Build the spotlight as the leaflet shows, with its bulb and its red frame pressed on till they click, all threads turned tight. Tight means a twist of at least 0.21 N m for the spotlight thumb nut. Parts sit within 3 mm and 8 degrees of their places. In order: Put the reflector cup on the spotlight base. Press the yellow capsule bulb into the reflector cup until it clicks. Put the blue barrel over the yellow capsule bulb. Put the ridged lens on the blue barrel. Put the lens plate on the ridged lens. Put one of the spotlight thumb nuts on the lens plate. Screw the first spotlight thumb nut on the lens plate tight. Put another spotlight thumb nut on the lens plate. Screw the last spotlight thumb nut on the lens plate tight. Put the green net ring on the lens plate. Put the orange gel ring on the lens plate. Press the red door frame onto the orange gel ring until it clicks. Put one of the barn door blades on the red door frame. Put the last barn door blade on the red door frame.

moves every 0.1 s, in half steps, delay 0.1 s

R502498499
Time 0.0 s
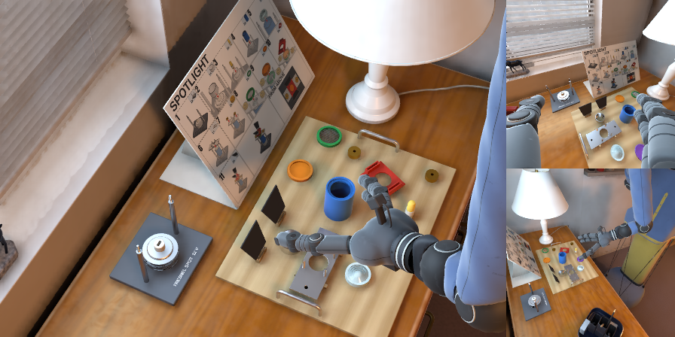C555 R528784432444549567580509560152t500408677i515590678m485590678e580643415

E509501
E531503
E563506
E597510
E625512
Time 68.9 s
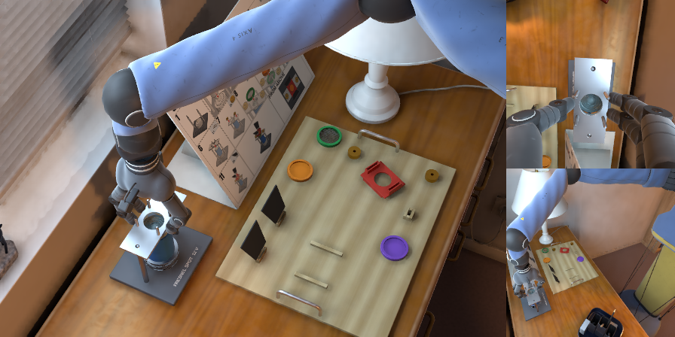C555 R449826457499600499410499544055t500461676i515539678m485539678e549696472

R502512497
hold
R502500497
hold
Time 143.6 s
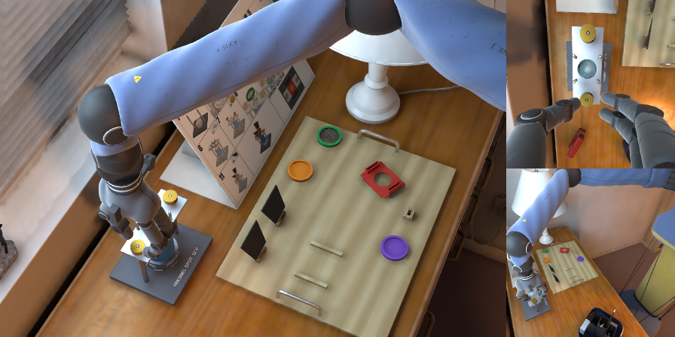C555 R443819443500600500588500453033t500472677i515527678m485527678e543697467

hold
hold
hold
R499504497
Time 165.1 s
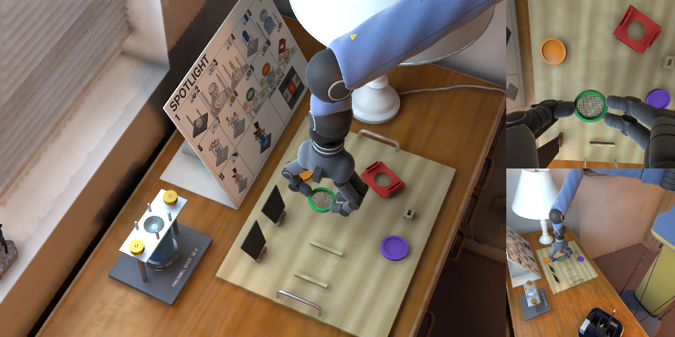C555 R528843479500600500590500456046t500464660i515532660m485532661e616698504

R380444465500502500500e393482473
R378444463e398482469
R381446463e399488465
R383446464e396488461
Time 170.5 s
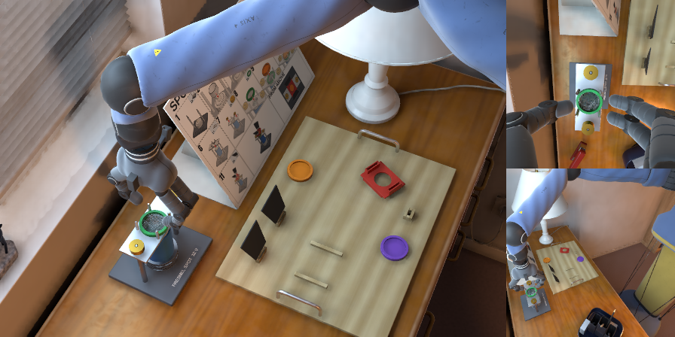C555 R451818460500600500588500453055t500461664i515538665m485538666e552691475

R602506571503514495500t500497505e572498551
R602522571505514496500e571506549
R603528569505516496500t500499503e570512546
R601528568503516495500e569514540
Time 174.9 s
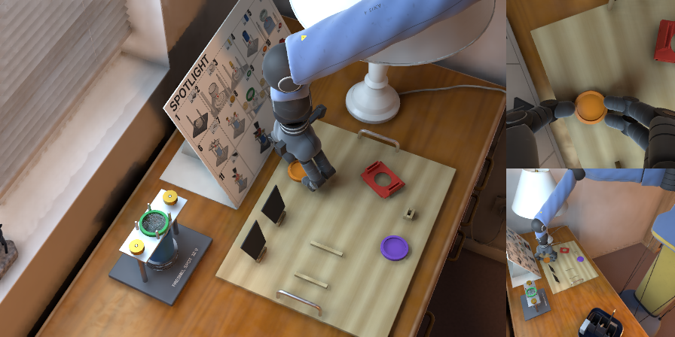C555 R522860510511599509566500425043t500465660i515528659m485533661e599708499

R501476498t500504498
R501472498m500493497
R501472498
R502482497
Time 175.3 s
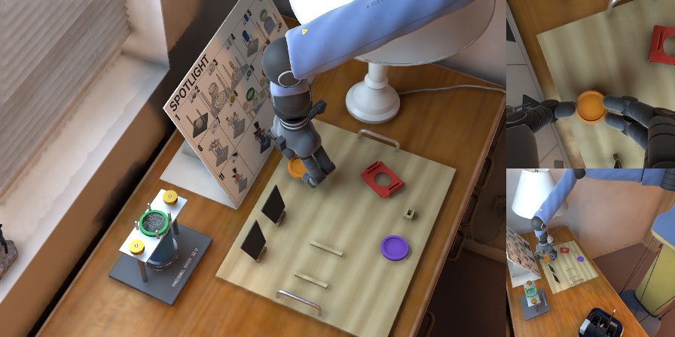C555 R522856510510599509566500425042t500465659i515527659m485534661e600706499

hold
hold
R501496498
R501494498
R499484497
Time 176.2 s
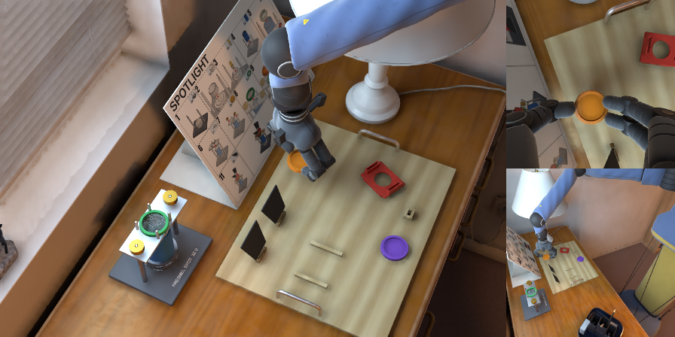C555 R521849509510599509567500426043t500465659i515527659m485534661e602702500

R439438455499492497500
R431448448499490497500
R428456446501488498500
R426462445501488498500
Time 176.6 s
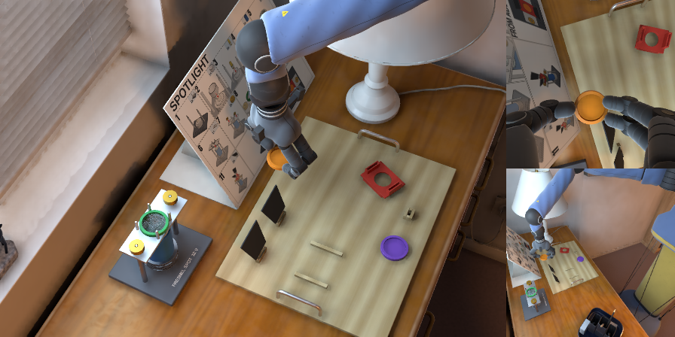C555 R509837501510599510571500429043t500465659i515527659m485534661e593696498

R425462444498490499500e427488469
R427464443498490499500e425490468
R426464445500488500500e426490466
R426464442501488498500e424490460
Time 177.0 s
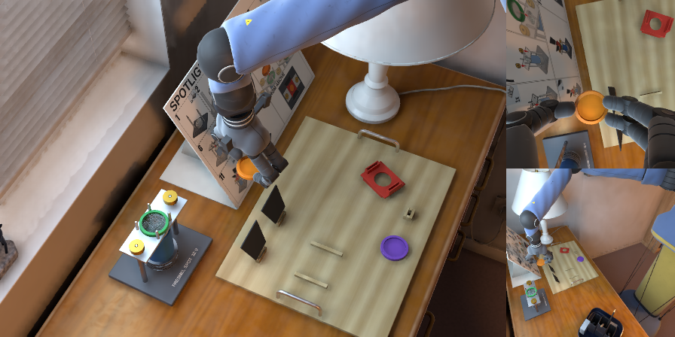C555 R493829489510599510576499435043t500465659i515527659m485534661e580693492

R425464444501490498500
R425466444500490500500
R425464444500490500500
R426464445500488500500e427486450
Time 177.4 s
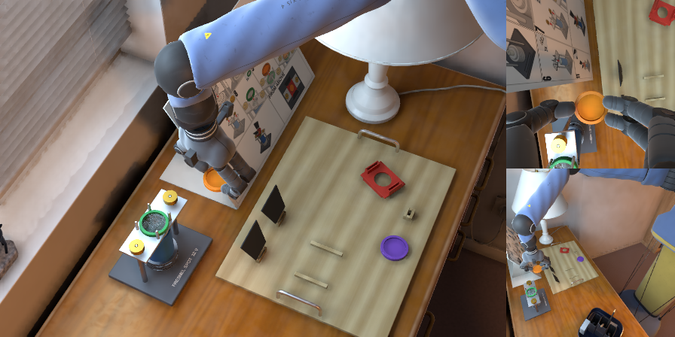C555 R477823478510599511581498442043t500465659i515527659m485534661e565690484

R426464442500488500500e418468439
R424464441500490500500e419468433
R426470442501490498500
R431484448501490498500
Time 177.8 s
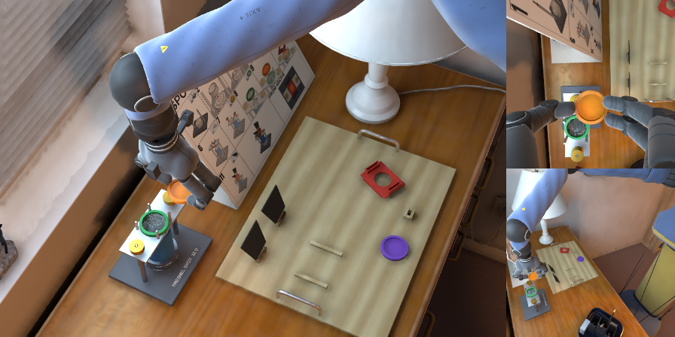C555 R460815466510599511586498448043t500465659i515527659m485534661e549684473

R437490457502490501500
R465510473
R490518486
R504514498
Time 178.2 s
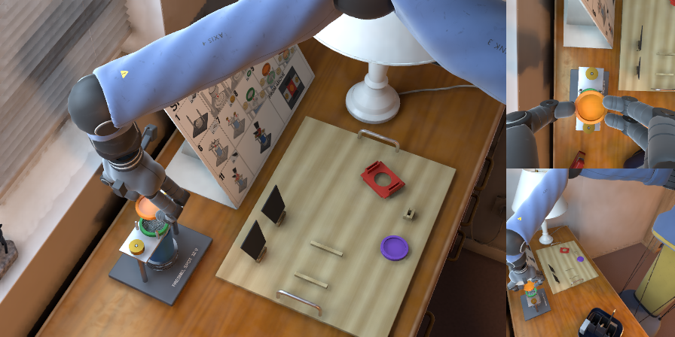C555 R448815458510599513589497454043t500465659i515527659m485534661e538685462

hold
hold
R501496496
hold
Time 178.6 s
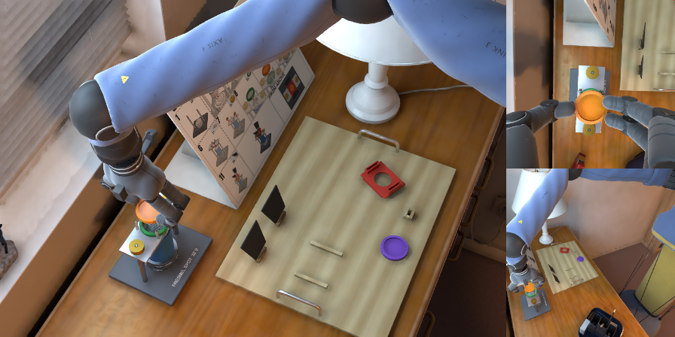C555 R448817458509599513589498454043t500465659i515527659m485534661e538686462

hold
R501504498498500499500
R501512498
R501516498499498502500
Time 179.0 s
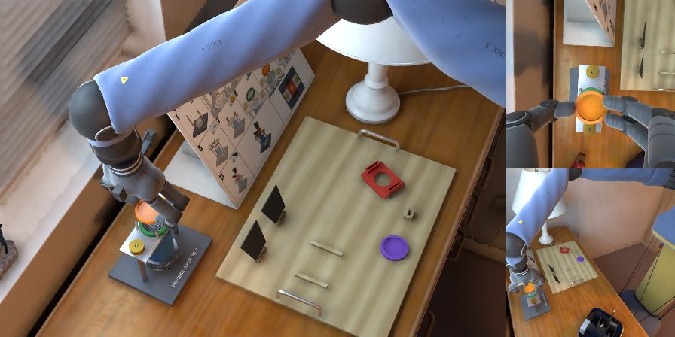C555 R448817458510599512589497454043t500465659i515527659m485534661e538687462

R501516496
R502516497
R502516497
R502516497
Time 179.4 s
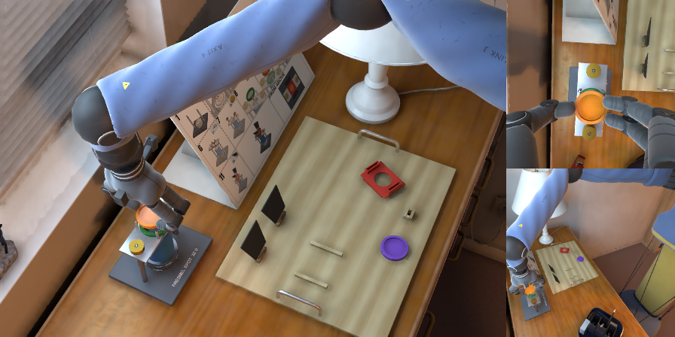C555 R448821458509599512589497455043t500465659i515527659m485534661e538689462

R502514497
R501512498
R501510498
R501506496
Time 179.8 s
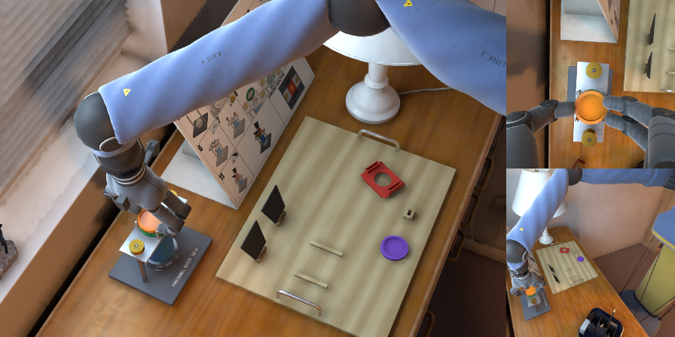C555 R448825458509599512589497455043t500465659i515527659m485534661e537692461

hold
hold
R501502498
Rt500503498m500495498
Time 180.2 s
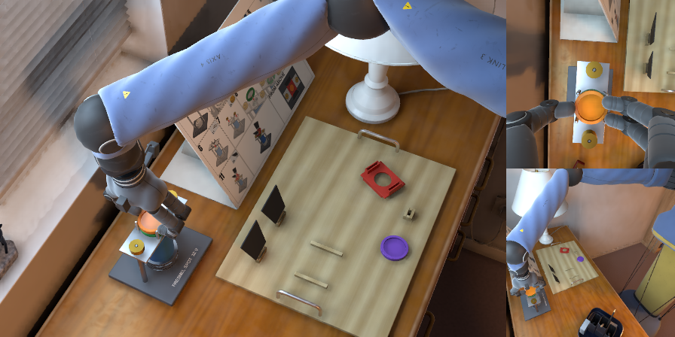C555 R448826458509599512589497455042t500465659i515526657m485534661e537692461

Rt500501500i500500501m500498500
R501500498t500499501i500501500m500501501
R501496498t500498504i500502500m500502504
R501492498t500497505i500504500m500503506
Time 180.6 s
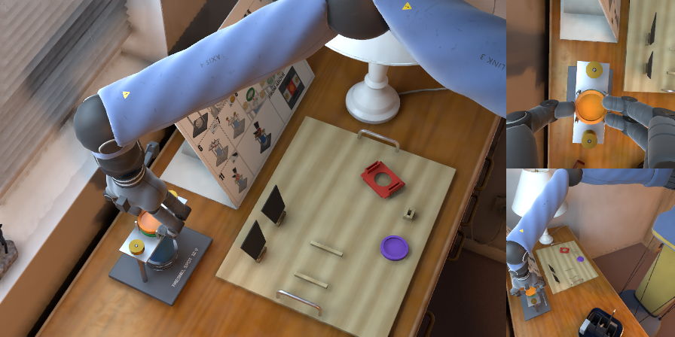C555 R448826458509599512589497455043t500465660i515526657m485534661e537692461

R502486497t500499503m500503506
R502482497t500499501i500507506m500501502
R502486497i500508507m500500499
Rt500499500i500507507m500500498
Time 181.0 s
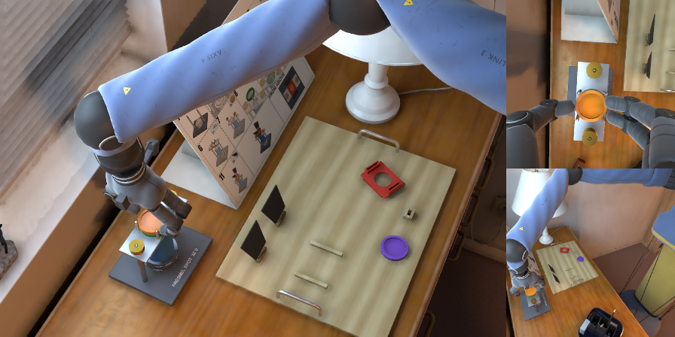C555 R448824458509599512589498455049t500463663i515530658m485538667e538691462

hold
Ri500502501
Rt500499500i500501501m500501500
Rt500492505i500507505m500507505
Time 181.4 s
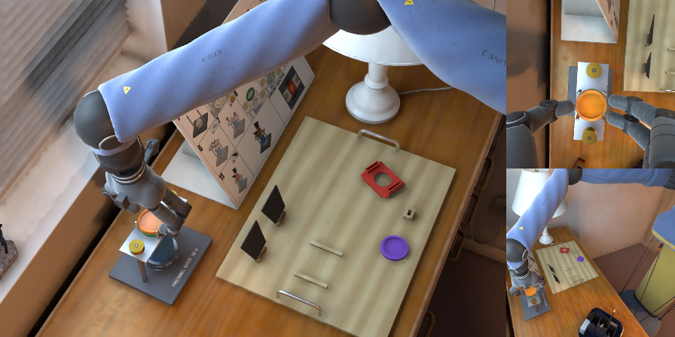C555 R448824458509599512589497455053t500462664i515537665m485537665e538691462

Rt500476513i500524513m500524513
Rt500459514i500537513m500540513
Rt500459509i500543508m500538509
Ri500527502m500530501
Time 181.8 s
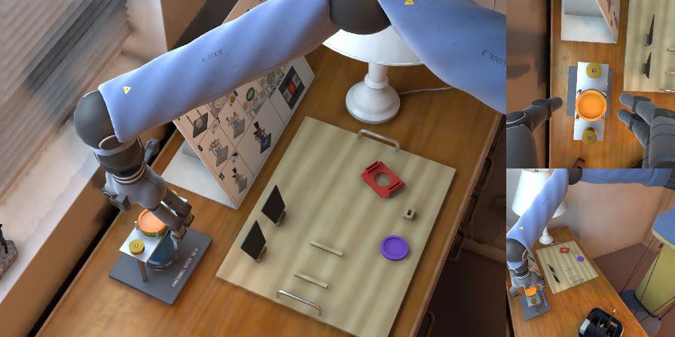C555 R448824458509599512589498455113t500431678i515567679m485568679e538691462

Rt500487499i500515499m500516498
Rt500493498i500506499
Rt500495498
R502494497t500497499m500501500
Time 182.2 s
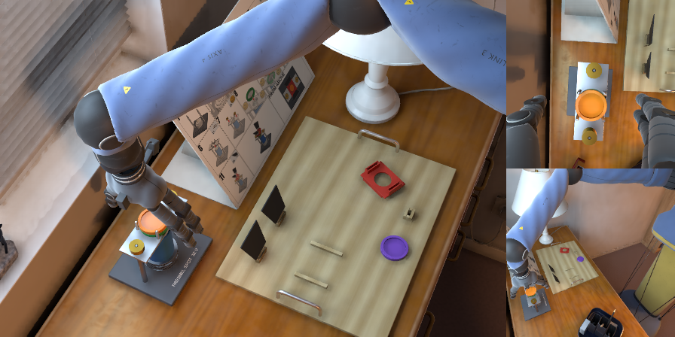C555 R448824458509599512589497455152t500410677i515590678m485590678e538691462

R502484497
R503470499501500498500
R514446504501502498500
R527432510502504497500
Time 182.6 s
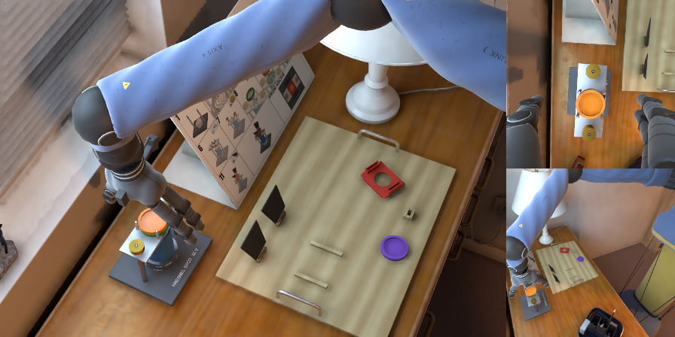C555 R448821458509599512589497455152t500408677i515591678m485591678e538689462

R548436522505504496500e520448518
R565454528507506493500t500504500i500496500m500496500e521444516
R577476536508506491500t500512500i500488500m500488500e522460517
R580498538508506491500e526488522
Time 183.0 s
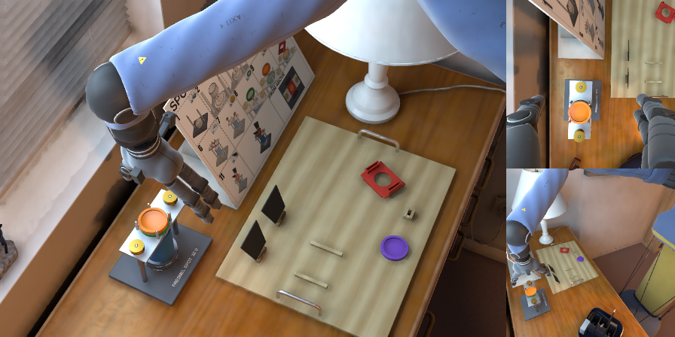C555 R457809462512598515588497452152t500409677i515590678m485590678e544678467

R580512538508508491500t500510499i500490499m500489499e529506526
R582520539508508491500t500508499i500490499m500490499
R581524536508506491500t500507500i500489500m500489500
R580526535510506492500t500506500i500488500m500488500
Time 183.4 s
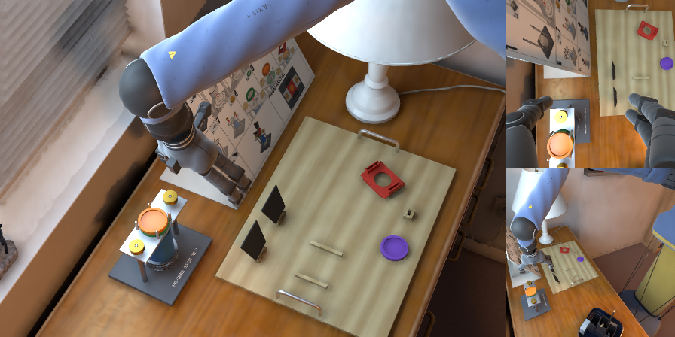C555 R476812472519596520584495447126t500424677i515573678m485573678e552676474

R580526535510508492500t500506500i500488500m500487500
R579526537511508490500t500507500i500488500m500488500
R579526537510506492500t500508500i500495500m500495500
R577528536510506492500t500508500i500495500m500495500e522518517
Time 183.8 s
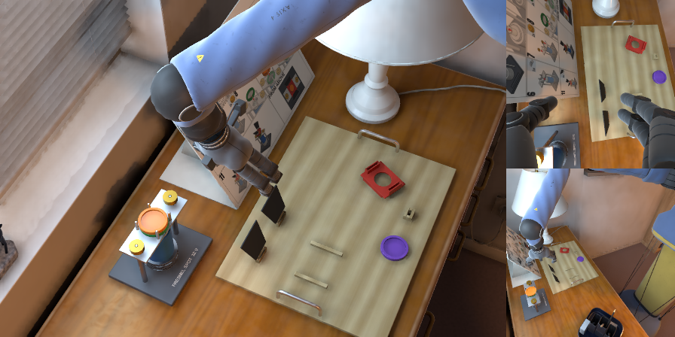C555 R491818479524594525582494443107t500431677i515561678m485560678e558678479

R581528536510506492500t500509500i500496500e522516517
R580528535510506492500t500505500i500499500m500499500e522518514
R580528535512506493500t500501500i500496500m500496500
R579528537512506493500t500501500i500498500m500499500
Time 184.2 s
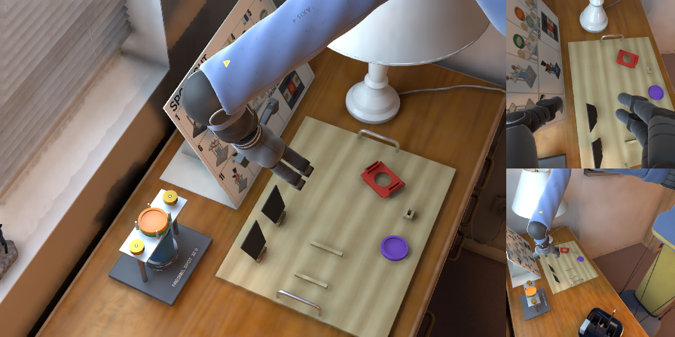C555 R507824488530590530579494439093t500440677i515556678m485556678e564681484

R577522536510506492500t500504500
R580528535510506492500t500502500i500499500m500499500
R580528535512506493500t500505500i500496500m500496500
R579526537510506495500t500501500i500499500m500499500e522520514
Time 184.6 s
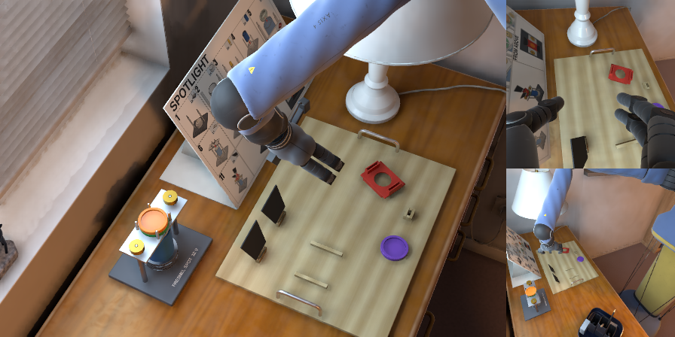C555 R526831497537586536575495435089t500442677i515554678m485554678e571685487

R580528538510506495500t500501500i500501500m500501500
R579528537510506495500
R578532534512506493500
R578530534512506493500
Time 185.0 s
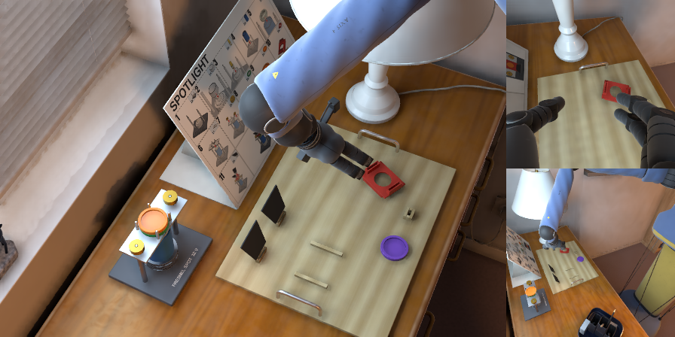C555 R543838506542581540572497431088t500444677i515554678m485554678e577688491

R572532533510504495500
R565532528509504497500
R541530517
R516526505
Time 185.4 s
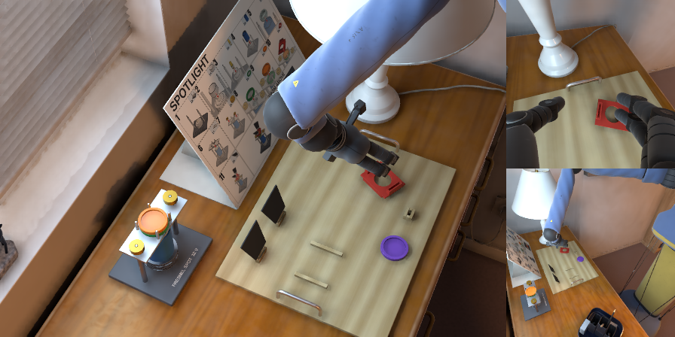C555 R557845513546577544570500428088t500444677i515554678m485554678e582694493

R501514498501500498500
R499502497
hold
hold
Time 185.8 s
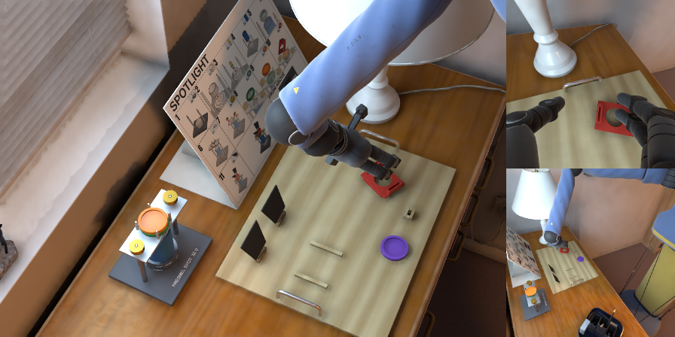C555 R558849513547576545570499428088t500444677i515554678m485554678e581697492

R501508498
R499520497501500503500
R498528496
R497528493
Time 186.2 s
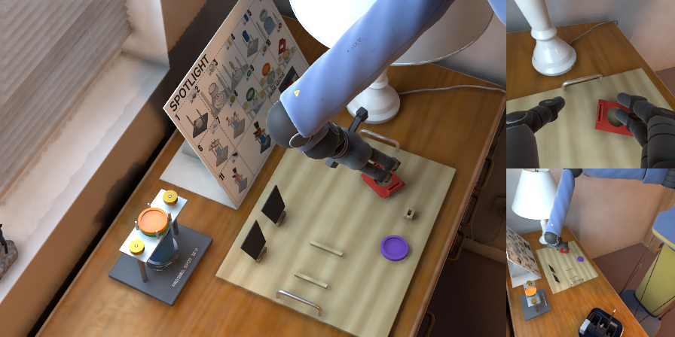C555 R557852513546577545570500428088t500444677i515554678m485554678e580699492

R486518481498498503500
R472506465493498507500
R466496457492500509500
R465496455492500509500
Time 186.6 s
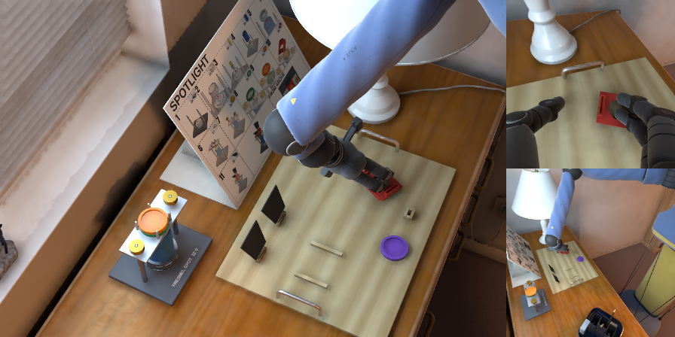C555 R553856509543579543570500429088t500444677i515554678m485554678e579702491

R464496457492500509500
R464498457492500509500
R464496457491500511500
R465498455491500511500
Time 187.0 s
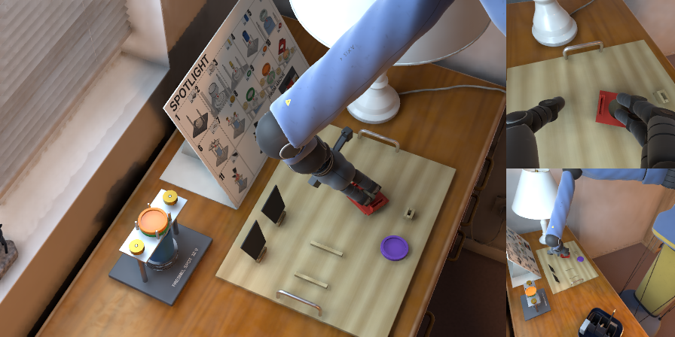C555 R546856501539584539570500429088t500444677i515554678m485554678e578701491

R466496457492500509500
R466496457490500508500
R471498464493500507500
R477498473494502506500
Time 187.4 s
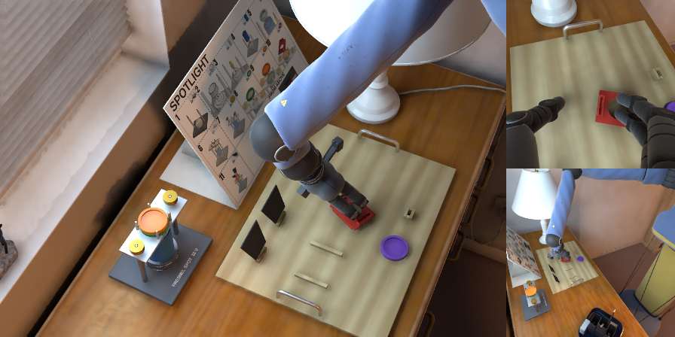C555 R539856492533588533570500429088t500444677i515554678m485554678e578701491

R488498485
R497496493499500502500
hold
hold
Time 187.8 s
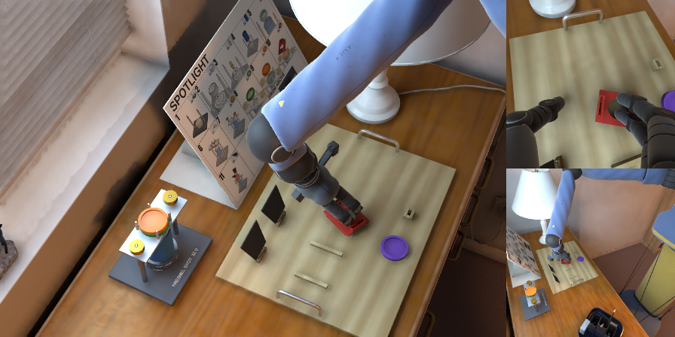C555 R535856489531590531570500428088t500444677i515554678m485554678e578701491

hold
R501488498
R504476498499500502500
R511462490492504509500
R521456483485506519500
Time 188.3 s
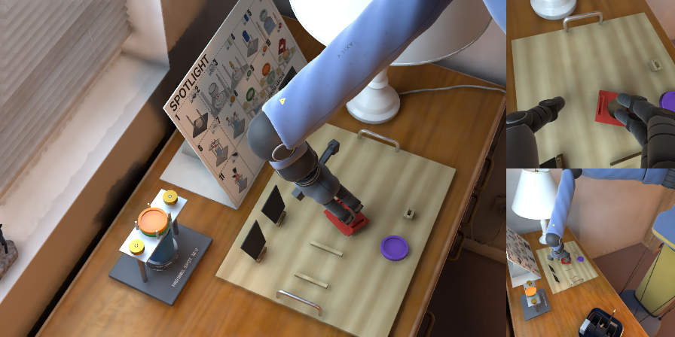C555 R535855489531590531570500429088t500444677i515554678m485554678e579699492

R529460478478508526500e621462548
R535472472472510532500e635462545
R531482470471512534500e649482540
R530494469471512529500e660522533
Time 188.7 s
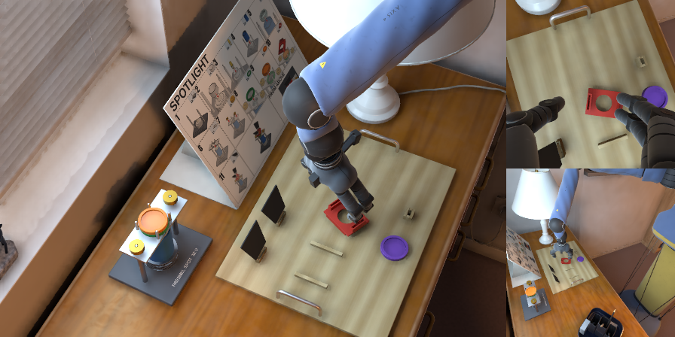C555 R540847484516597516566502425088t500444677i515554678m485554678e602691501

R524500478477508524500e637538520
R515514488486504515500e583538509
R503514495e532524502
R499510497e512514500
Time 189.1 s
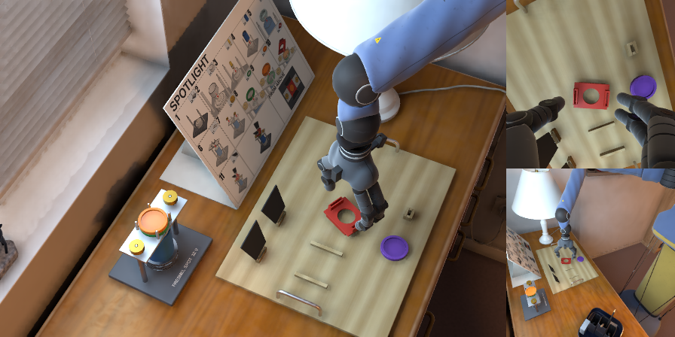C555 R544848480501600501561501421088t500444677i515554678m485554678e626696505

hold
hold
hold
R502506497e500516500
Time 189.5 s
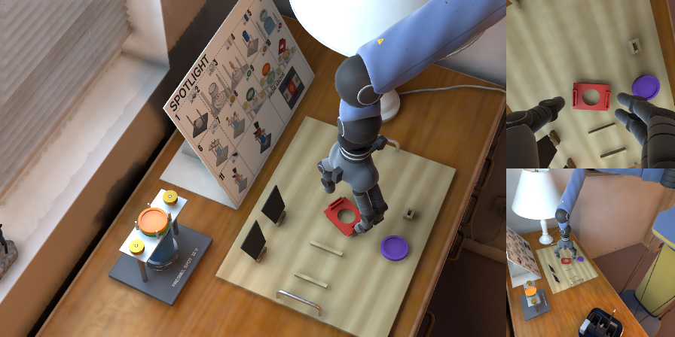C555 R544849480500600500561500421088t500444677i515554678m485554678e628698505

R502516497
R502524497
R499524497
R501526496
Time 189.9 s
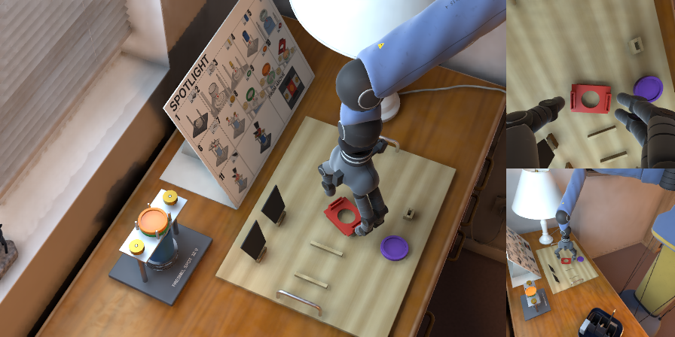C555 R545853480500600500561500421088t500444677i515554678m485554678e628701505

R502520497
R504510498
hold
hold
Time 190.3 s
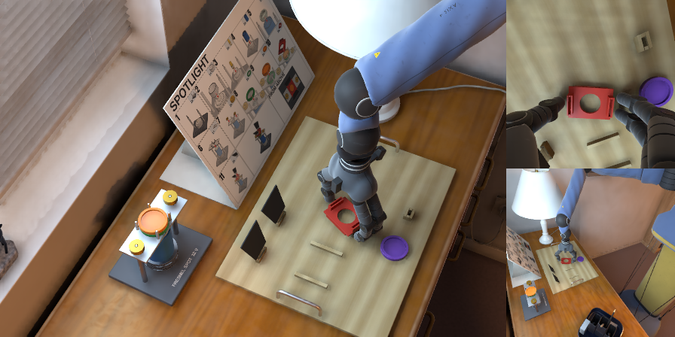C555 R545858479500600500561500421088t500444677i515554678m485554678e626703505

Rt500504500i500496500m500496500
Rt500512500i500488500m500488500
Ri500488500m500488500
Rt500512500i500488500m500488500
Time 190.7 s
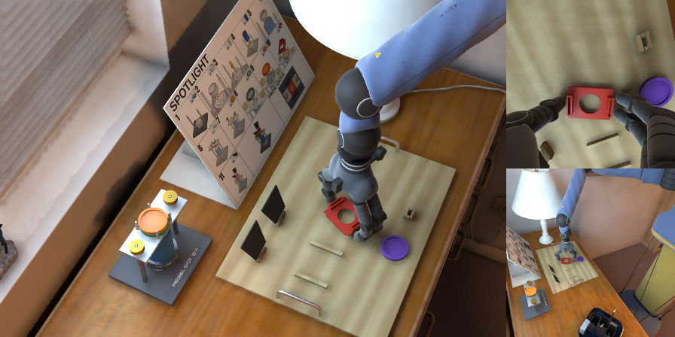C555 R545858479500600500561500421081t500447677i515551678m485551678e626703505

Rt500502500i500499500m500499500
Rt500507499i500496500m500496500
Rt500513498i500492499m500492499
Rt500514498i500491499m500491499
R499496497t500515497i500488498m500488498
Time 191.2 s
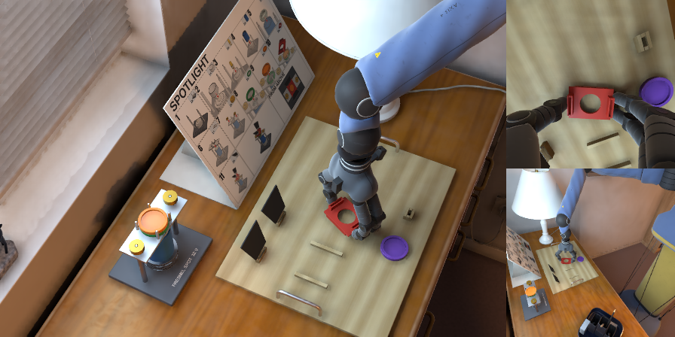C555 R545857479500600500561500421073t500452677i515547678m485547678e626703505

R499484497m500487498
R501472498
R501466498t500515498
R499468497
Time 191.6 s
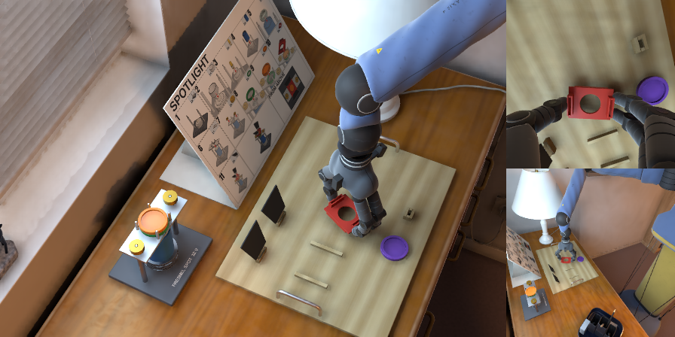C555 R545854480500600500561500421072t500452676i515546678m485546678e627702505

R501480496
hold
hold
hold
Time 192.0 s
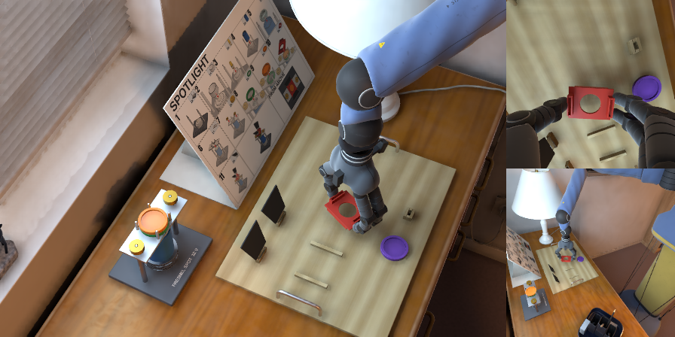C555 R545851479500600500561500421072t500452676i515546678m485546678e629700505

R493486496500498500500
R481472492
R454458487500494500500e463482498
R428450482500490500500
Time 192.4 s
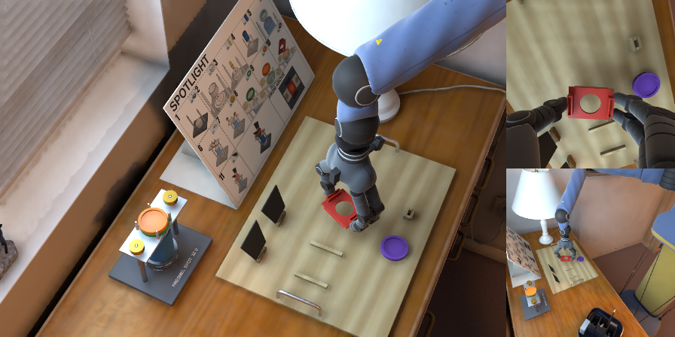C555 R542848479500600500562500421072t500452676i515546678m485546678e628700505

R401446476501486498500
R385442471499486497500
R378442471498484499500e393478478
R378442471500484500500e393476473
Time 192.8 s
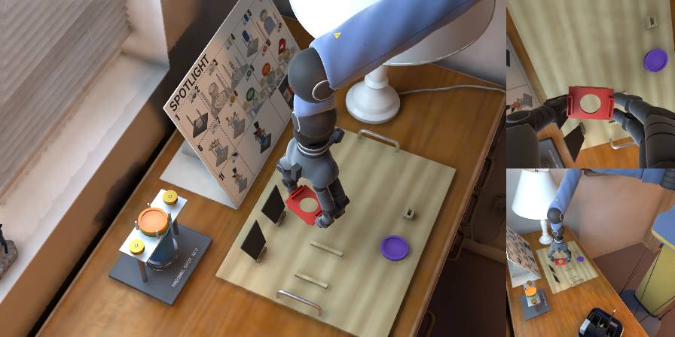C555 R524839475500600499568499427072t500452676i515546678m485546678e612696503

R379442469500484500500e394478469
R379442469500484500500e396484466
R375440471500484500500e395478460
R377442470500484500500e394476455
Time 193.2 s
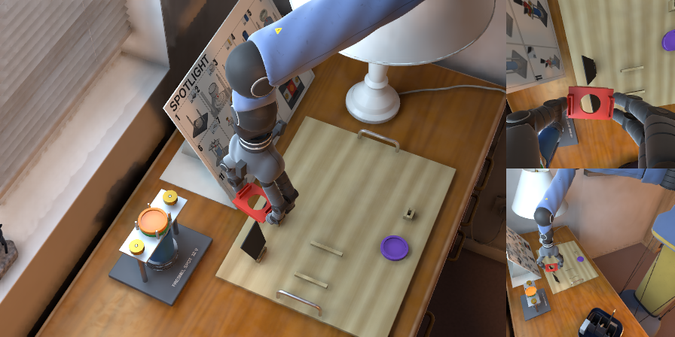C555 R495825468501600498577498437072t500452676i515546678m485546678e590690497

R379444469502484501500e400482452
R379442469501484503500e402478446
R381450470499484502500
R381454470499484502500
